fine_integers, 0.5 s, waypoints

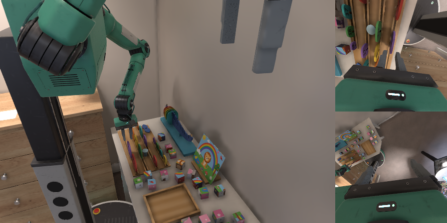R 420 -551 800, 0 0 -100, 0 -100 0, 110. L 178 181 125, -1 0 -100, -97 -26 1, 25. Base. Camera 292 -847 889, 8 85 -52, 99 -11 -2
42012,-55080,79991,-31411,-8,34,11000,17849,18055,12471,24911,-19086,-97,2485,0,0,0

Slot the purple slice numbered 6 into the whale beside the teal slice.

42010,-55105,79981,-31406,-7,46,11000,17768,17980,9598,24925,-19069,-97,2485,12,-7,-6
